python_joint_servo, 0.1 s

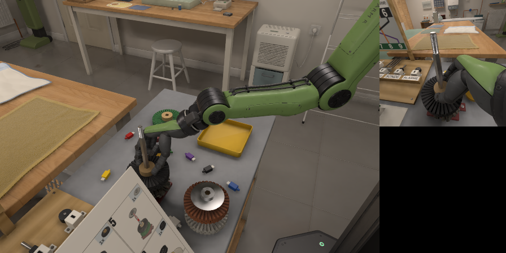R joints 12 7 80 -41 60, 623 -205 111, 45 42 -79, 71 -71 3, 21, tips 15 21 125, 15 71 125, 7 43 69, -10 40 61. Torso joints 852. Camera 604 251 594, -15 -76 -63, -98 21 -1
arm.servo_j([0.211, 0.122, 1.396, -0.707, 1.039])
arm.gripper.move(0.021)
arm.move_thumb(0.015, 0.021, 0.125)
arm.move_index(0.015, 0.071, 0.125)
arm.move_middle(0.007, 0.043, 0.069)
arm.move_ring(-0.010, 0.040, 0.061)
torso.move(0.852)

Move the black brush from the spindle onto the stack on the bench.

arm.servo_j([0.209, 0.125, 1.439, -0.748, 1.041])
arm.gripper.move(0.006)
arm.move_thumb(0.015, 0.029, 0.124)
arm.move_index(0.015, 0.065, 0.124)
arm.move_middle(0.006, 0.043, 0.067)
arm.move_ring(-0.010, 0.041, 0.059)
